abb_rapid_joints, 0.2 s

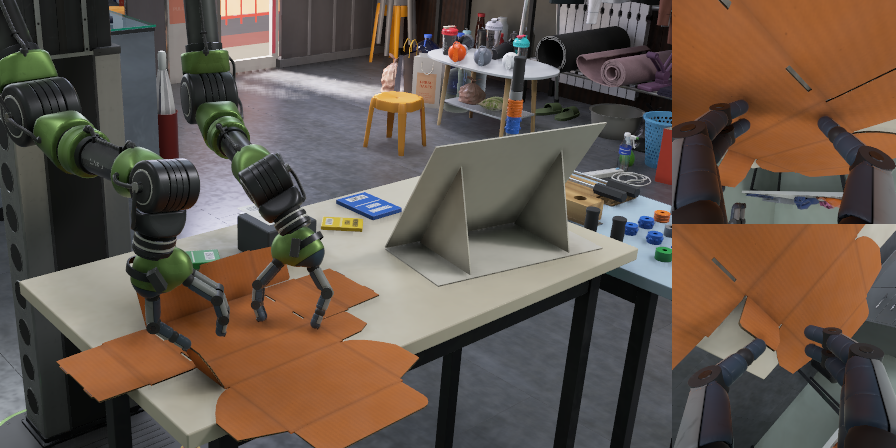R joints -5 30 61 -9 -99 -51, 668 -136 891, 27 38 -88, 50 72 47, 42, tips 0 -29 145, 12 30 146, -12 31 147. L joints -16 8 78 -27 -51 -102, 601 78 822, 24 -33 -91, 74 68 -5, 76, tips 0 47 145, 12 -46 147, -12 -46 147. Torso joints 714. Base. Camera 1690 -741 1555, -71 60 -38, 63 77 3
T_ROB_R: MoveAbsJ [-5.2,30.3,61.0,-9.4,-98.6,-50.7], vmax, fine, tool0;
T_ROB_R: g_MoveTo 42.3;
T_ROB_R: Set_thumb [0.0,-29.0,145.3];
T_ROB_R: Set_index [11.5,30.2,146.4];
T_ROB_R: Set_middle [-11.5,30.5,146.6];
T_ROB_L: MoveAbsJ [-15.6,8.4,77.6,-26.9,-50.5,-101.8], vmax, fine, tool0;
T_ROB_L: g_MoveTo 75.9;
T_ROB_L: Set_thumb [0.0,46.9,145.3];
T_ROB_L: Set_index [11.5,-46.5,146.7];
T_ROB_L: Set_middle [-11.5,-45.7,146.7];
Set_torso [714.3];
Set_base [0.0,0.0,0.0];

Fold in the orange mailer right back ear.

T_ROB_R: MoveAbsJ [-4.0,30.3,61.4,-9.4,-98.9,-52.0], vmax, fine, tool0;
T_ROB_R: g_MoveTo 45.2;
T_ROB_R: Set_thumb [0.0,-32.0,145.3];
T_ROB_R: Set_index [11.5,30.4,146.4];
T_ROB_R: Set_middle [-11.5,30.0,146.5];
T_ROB_L: MoveAbsJ [-15.7,8.6,75.8,-27.7,-49.3,-100.8], vmax, fine, tool0;
T_ROB_L: g_MoveTo 75.2;
T_ROB_L: Set_thumb [0.0,48.8,146.1];
T_ROB_L: Set_index [11.5,-40.6,148.0];
T_ROB_L: Set_middle [-11.5,-46.0,146.7];
Set_torso [713.5];
Set_base [-0.1,0.0,0.0];
